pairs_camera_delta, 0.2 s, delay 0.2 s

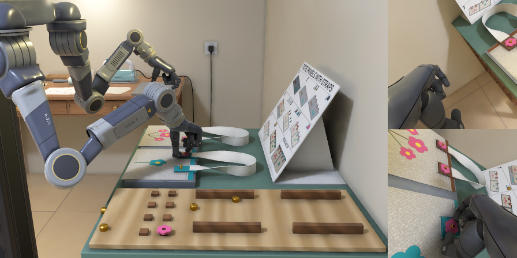R -28 81 1226, 7 96 27, 54 -27 80, 15, tips 17 26 107, 17 67 108, 6 44 67, -10 41 60, -22 41 54. L -113 -155 1629, 2 95 30, -100 0 6, 30, tips 16 -16 107, 16 -78 108, 6 -44 74, -10 -40 66, -21 -39 60. Base. Camera 473, -1 -95 -30

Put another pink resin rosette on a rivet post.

R: position x=+0 y=+0 z=+0 grip=+6 thumb thumb_x=-1 thumb_y=-4 thumb_z=+0 index index_x=+0 index_y=+4 index_z=+0 middle middle_x=+0 middle_y=-1 middle_z=+4 ring ring_x=+0 ring_y=+0 ring_z=+3 little little_x=+0 little_y=-1 little_z=+3 | L: position x=+0 y=+0 z=+0 grip=+1 thumb thumb_x=+0 thumb_y=+1 thumb_z=+0 index index_x=+0 index_y=+0 index_z=+0 middle middle_x=+0 middle_y=+0 middle_z=-1 ring ring_x=+0 ring_y=+0 ring_z=+0 little little_x=+0 little_y=+0 little_z=+0 | base forward=+0 left=+0 turn_left=+0.0
